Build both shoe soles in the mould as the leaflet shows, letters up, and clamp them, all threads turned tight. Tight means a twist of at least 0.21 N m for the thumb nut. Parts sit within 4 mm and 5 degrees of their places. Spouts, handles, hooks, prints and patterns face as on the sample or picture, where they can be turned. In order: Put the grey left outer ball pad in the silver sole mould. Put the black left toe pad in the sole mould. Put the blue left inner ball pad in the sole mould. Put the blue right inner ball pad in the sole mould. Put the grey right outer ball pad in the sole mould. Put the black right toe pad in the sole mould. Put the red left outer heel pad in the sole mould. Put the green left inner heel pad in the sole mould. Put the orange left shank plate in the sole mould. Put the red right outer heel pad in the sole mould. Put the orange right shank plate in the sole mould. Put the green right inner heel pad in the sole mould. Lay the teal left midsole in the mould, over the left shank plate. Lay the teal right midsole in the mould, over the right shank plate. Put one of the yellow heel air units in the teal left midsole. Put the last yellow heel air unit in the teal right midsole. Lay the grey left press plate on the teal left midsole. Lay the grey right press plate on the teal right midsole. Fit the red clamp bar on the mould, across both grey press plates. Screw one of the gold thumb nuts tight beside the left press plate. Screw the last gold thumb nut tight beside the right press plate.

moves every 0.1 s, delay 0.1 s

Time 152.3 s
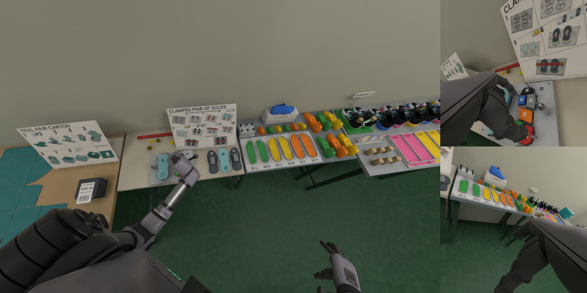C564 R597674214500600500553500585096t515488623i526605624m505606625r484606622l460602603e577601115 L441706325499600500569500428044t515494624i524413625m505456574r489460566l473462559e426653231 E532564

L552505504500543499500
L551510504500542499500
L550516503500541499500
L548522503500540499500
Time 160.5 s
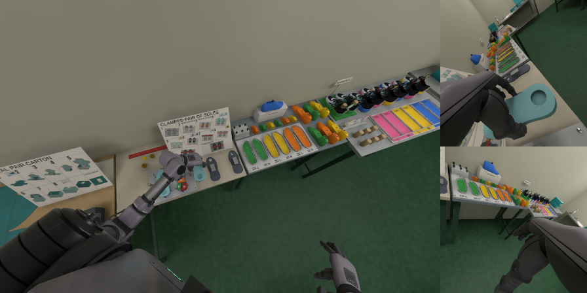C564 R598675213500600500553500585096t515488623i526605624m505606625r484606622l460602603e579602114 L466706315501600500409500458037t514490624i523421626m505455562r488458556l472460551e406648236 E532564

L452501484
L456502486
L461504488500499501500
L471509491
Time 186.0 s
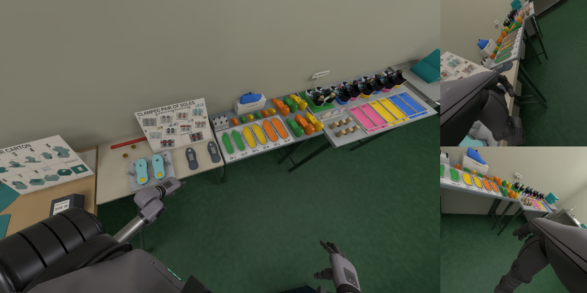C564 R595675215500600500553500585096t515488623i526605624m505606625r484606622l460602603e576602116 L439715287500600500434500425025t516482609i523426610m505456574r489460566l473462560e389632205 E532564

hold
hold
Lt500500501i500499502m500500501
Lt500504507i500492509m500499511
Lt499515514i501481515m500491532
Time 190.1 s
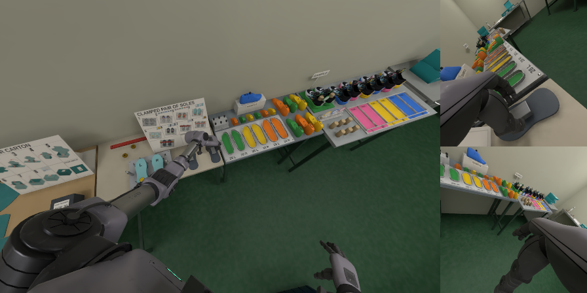C564 R596675215500600500553500585096t515488623i526605624m505606625r484606622l460602603e576602116 L487726356500600501405500469042t515482625i523425625m505425625r489460566l473462560e443643281 E532564

hold
hold
L500509500499500500500t500497500i500502500m500502500
L500517501t500494500i500505500m500505500
L500515501m500505500
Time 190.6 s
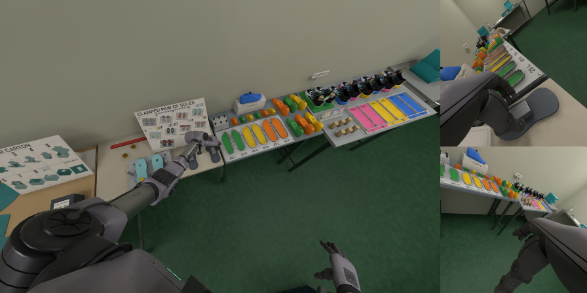C564 R595675215500600500553500585096t515488623i526605624m505606625r484606622l460602603e576602116 L487728356500600500405500469041t515481625i523426625m505425625r489460566l473462560e444643282 E532564

L500507500t500495500i500505500m500505500
Lt500495500i500505500m500505500
Lt500495500i500505500m500505500
Lt500495500i500503500m500506500
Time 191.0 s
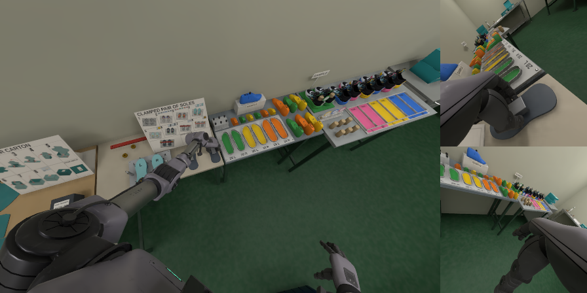C564 R595675215500600500553500585096t515488623i526605624m505606625r484606622l460602603e576602116 L487732356500600500405500469028t515475625i522432625m505431626r489460566l473462560e446640286 E532564

Lt500498499m500501499
Lt500494498i500503499m500503498r500500499l500500499
Lt501489497i500505499m500504498r500500497l500500497
L499499500t501488497i500506498m500505498
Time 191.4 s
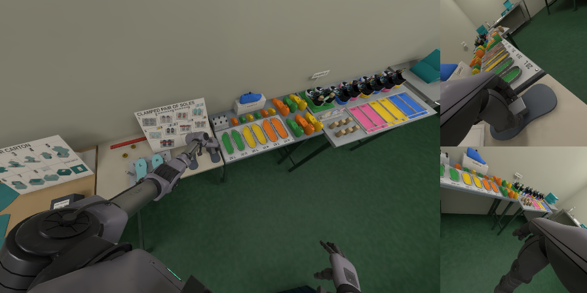C564 R595675215500600500553500585096t515488623i526605624m505606625r484606622l460602603e576602116 L487732356500600500405500469025t515473624i522433625m505433625r489460565l473462559e446640285 E532564

L494494499t501488497m500506498r500500497
L486488496r500500497l500500498
L473479492l500500498
L464471488r500500497l500500498
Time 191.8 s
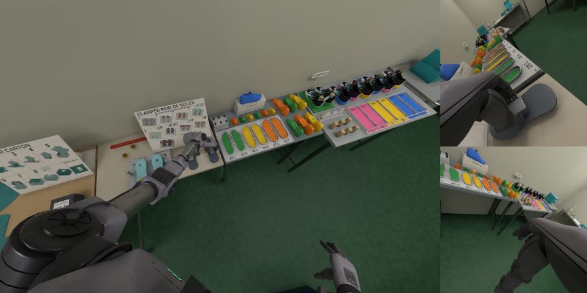C564 R596675215500600500553500585096t515488623i526605624m505606625r484606622l460602603e576602116 L483729355500600500405500469024t515472624i522434625m505434625r489460561l473462556e442643282 E532564

L458464487l500500498
L458463487500500500500r500499497l500499498
L457465487
L456469485r500499498l500499498
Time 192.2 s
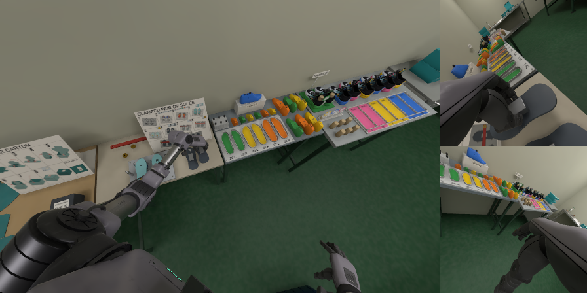C564 R595675215500600500553500585096t515488623i526605624m505606625r484606622l460602603e576602116 L466715350500600500405500469024t515472624i522434625m505434625r488459558l473462553e422647271 E532564

L453474485
L453480485
L452488485r500499499l500499499
L450494483
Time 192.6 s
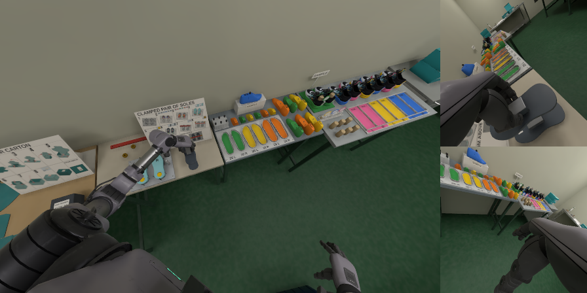C564 R596675215500600500553500585096t515488623i526605624m505606625r484606622l460602603e576602116 L447705343500600500405500469023t515472624i522434625m505434625r488458557l473461552e397641265 E532564

L449498483
L450499484
L449499484
L448499483
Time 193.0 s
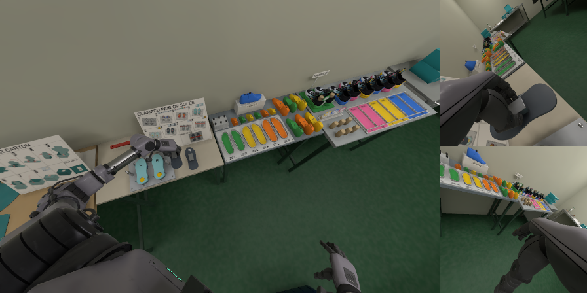C564 R596675215500600500553500585096t515488623i526605624m505606625r484606622l460602603e576602116 L427704336500600500405500469023t515472624i522434625m505434625r488458556l472460551e375625264 E532564

L449499483
L449500484
L450501484
L449502483
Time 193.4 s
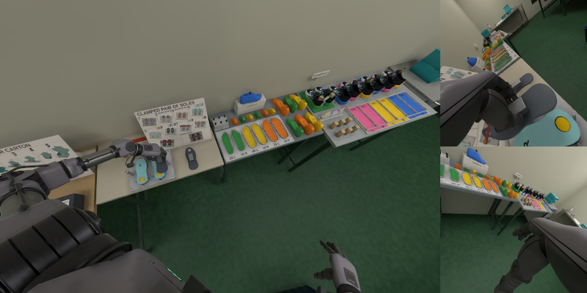C564 R595675215500600500553500585096t515488623i526605624m505606625r484606622l460602603e576602116 L409704330500600500405500469023t515472624i522434625m505434625r488458556l472460551e362603268 E532564

L451507484
L451513484
L454521484
L456525485
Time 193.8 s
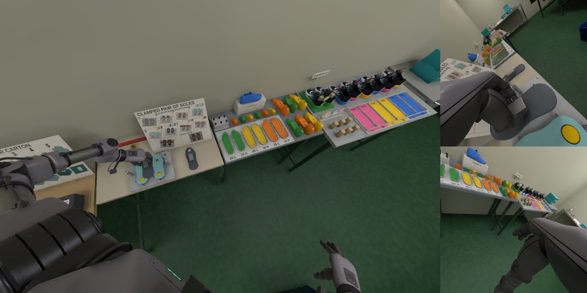C564 R596675215500600500553500585096t515488623i526605624m505606625r484606622l460602603e576602116 L385708323500600500405500469023t515472624i522434625m505434625r488458556l472460551e359594271 E532564

L467521488
L478515492
L490507497
L496503499
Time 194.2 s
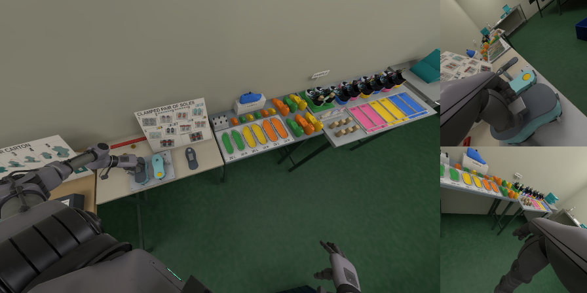C564 R595675215500600500553500585096t515488623i526605624m505606625r484606622l460602603e576602116 L373716319500600500405500469023t515472624i522434625m505434625r488458556l472460551e362605266 E532564

hold
hold
hold
L499504500500501500500
L499509500500502500500
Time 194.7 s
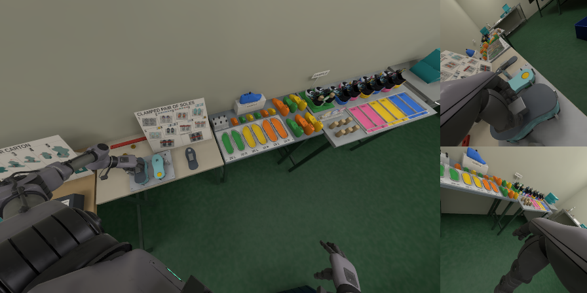C564 R596675215500600500553500585096t515488623i526605624m505606625r484606622l460602603e576602116 L373717318500600500405500469023t515472624i522434625m505434625r488458556l472460551e362606265 E532564

L500511499
L500508500
L499505500
L500503500
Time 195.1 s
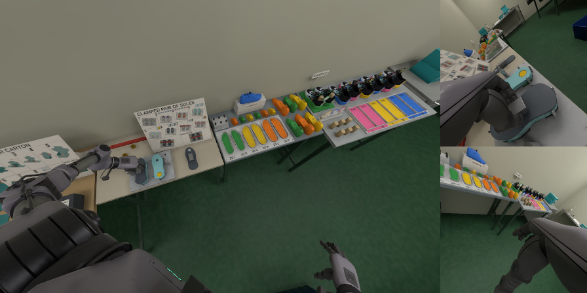C564 R596675215500600500553500585096t515488623i526605624m505606625r484606622l460602603e576602116 L373721318500600500405500470023t515472624i522434625m505434625r488458556l472460551e365611265 E532564

L500502500
hold
hold
hold
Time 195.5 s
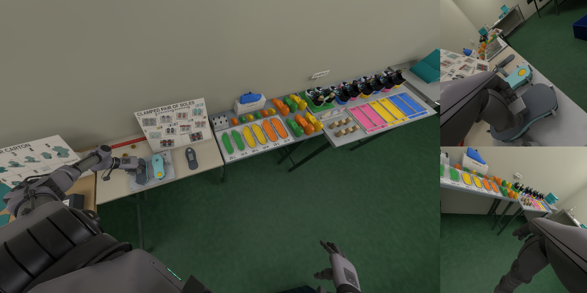C564 R596675215500600500553500585096t515488623i526605624m505606625r484606622l460602603e576602116 L373722318500600500405500470024t515473624i522433625m505434625r488458556l472460551e366613265 E532564

Lt500494499i500503499m500503499
Lt499500500i500501500m500501500
Lt500501500i500499500m500499500
hold
Lt500501500i500499500m500499500
Li500499500m500498500
Lt500505500i500495500m500495500
Lt500507500i501493500m500493500r500502505l500501504
Lr500503506
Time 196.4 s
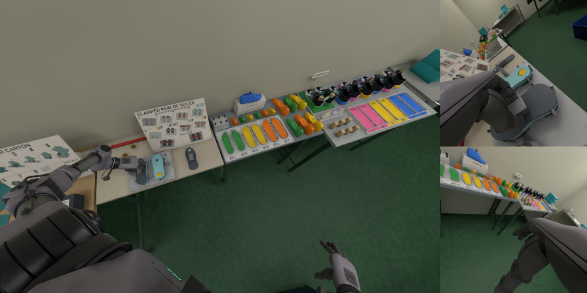C564 R596675215500600500553500585096t515488623i526605624m505606625r484606622l460602603e576602116 L373721318500600500405500470030t515476624i522431625m505430625r488458556l472460551e366612265 E532564

Lr500502507l500501505
Lr500500505l500501504
Lr500500504l500501504
L500497500
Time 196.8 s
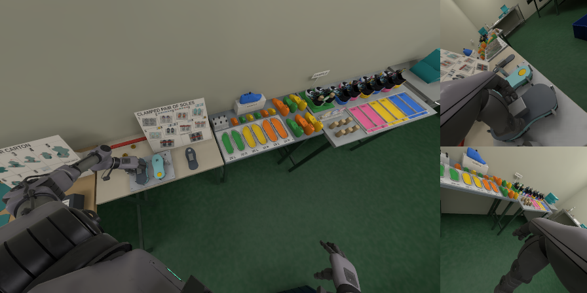C564 R596675215500600500553500585096t515488623i526605624m505606625r484606622l460602603e576602116 L373721318500600500405500470041t515481624i523425625m505425625r489460563l473462557e366612265 E532564

L500492500
L502484502
L508475504
L519472506
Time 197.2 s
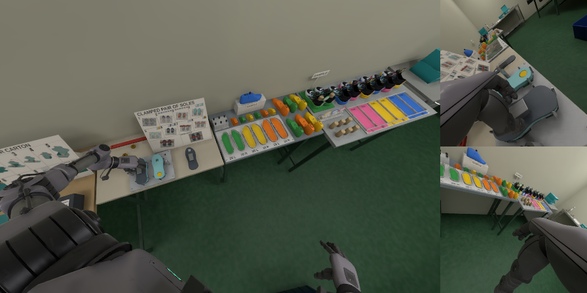C564 R596675215500600500553500585096t515488623i526605624m505606625r484606622l460602603e576602116 L373718318500600500405500470042t515482624i523425625m505425625r489460566l473462559e363608265 E532564

L530475509
L540483513
L545490515
L549495516
